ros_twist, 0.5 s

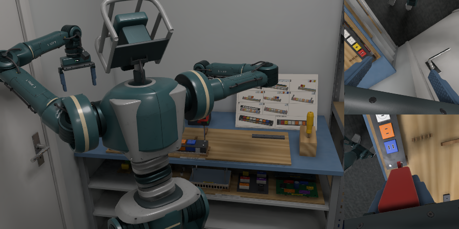R 293 -416 208, 0 -1 -100, 73 -69 0, 42. L 403 105 417, 0 0 -100, 0 100 0, 110. Base. Camera -1010 446 836, 82 -44 -38, -49 -87 -6

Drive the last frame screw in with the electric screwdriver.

right_twist: {linear: {x: 0.002, y: -0.003, z: 0.018}, angular: {x: -0.02, y: 0.00, z: 0.02}}
right_gripper: {position: 0.032}
left_twist: {linear: {x: 0.000, y: 0.000, z: 0.000}, angular: {x: 0.00, y: 0.00, z: 0.00}}
left_gripper: {position: 0.110}
cmd_vel: {linear: {x: 0.000, y: 0.000}, angular: {z: 0.000}}
